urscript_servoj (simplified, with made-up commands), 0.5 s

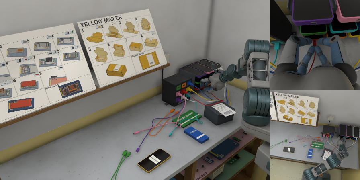R joints 82 59 49 94 -31 2 100, -239 -640 59, -7 -71 -70, -66 56 -51, 17, tips 0 -27 157, 26 0 157, 0 9 155, -10 0 155. Torso joints 578. Base. Camera 1073 230 854, -56 -68 -47, -77 64 -1
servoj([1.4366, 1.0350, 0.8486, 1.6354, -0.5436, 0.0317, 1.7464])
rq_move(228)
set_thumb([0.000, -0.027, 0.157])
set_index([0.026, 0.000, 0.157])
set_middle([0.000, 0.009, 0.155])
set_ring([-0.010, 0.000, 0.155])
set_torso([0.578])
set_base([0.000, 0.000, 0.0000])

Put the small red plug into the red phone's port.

servoj([1.4399, 1.0140, 0.8649, 1.6075, -0.5364, 0.0299, 1.7628])
rq_move(253)
set_index([0.027, 0.000, 0.157])
set_middle([0.000, 0.012, 0.152])
set_ring([-0.011, 0.000, 0.152])
set_base([0.000, 0.000, 0.0002])
